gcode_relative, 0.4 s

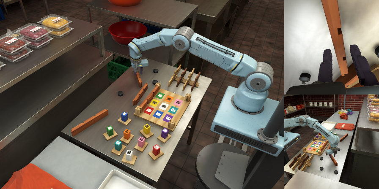R 747 -12 57, 0 0 -100, -75 -66 1, 30. Camera 142 1046 938, 35 -67 -66, -88 -48 3

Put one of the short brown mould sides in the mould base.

G91 G1 X-1.7 Y-2.1 Z-22.1 A0.1 B0.3 C0.2 S30.3
